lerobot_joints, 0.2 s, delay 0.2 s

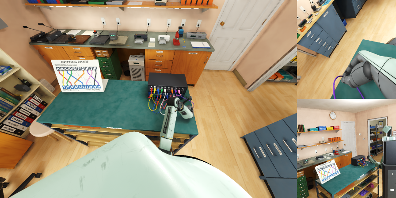R joints -43 14 101 -40 -95 161, 605 261 902, 84 25 -49, -8 -82 -56, 0, tips 20 47 149, 23 61 150, 8 53 86, -13 49 77. Torso joints 633. Base. Head 59 52. Camera 69 65 1606, 32 53 -79, 86 -51 0
{"j1.pos": -43.4, "j2.pos": 13.6, "j3.pos": 101.4, "j4.pos": -39.8, "j5.pos": -94.8, "j6.pos": 161.2, "grip.pos": 0, "thumb_x.pos": 19.9, "thumb_y.pos": 46.6, "thumb_z.pos": 149.1, "index_x.pos": 22.6, "index_y.pos": 61.5, "index_z.pos": 150.1, "middle_x.pos": 8.3, "middle_y.pos": 52.6, "middle_z.pos": 85.9, "ring_x.pos": -13.2, "ring_y.pos": 48.8, "ring_z.pos": 76.8, "t1.pos": 632.6, "forward.pos": 0.0, "left.pos": 0.0, "turn_left.pos": 0.0, "pan.pos": 59.0, "tilt.pos": 52.0}

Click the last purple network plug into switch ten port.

{"j1.pos": -42.5, "j2.pos": 7.2, "j3.pos": 110.3, "j4.pos": -39.9, "j5.pos": -88.5, "j6.pos": 154.9, "grip.pos": 0, "thumb_x.pos": 20.7, "thumb_y.pos": 61.9, "thumb_z.pos": 143.5, "index_x.pos": 25.4, "index_y.pos": 47.7, "index_z.pos": 144.5, "middle_x.pos": 8.3, "middle_y.pos": 52.7, "middle_z.pos": 79.5, "ring_x.pos": -13.2, "ring_y.pos": 48.8, "ring_z.pos": 71.5, "t1.pos": 632.6, "forward.pos": 0.0, "left.pos": 0.0, "turn_left.pos": 0.0, "pan.pos": 59.0, "tilt.pos": 52.0}
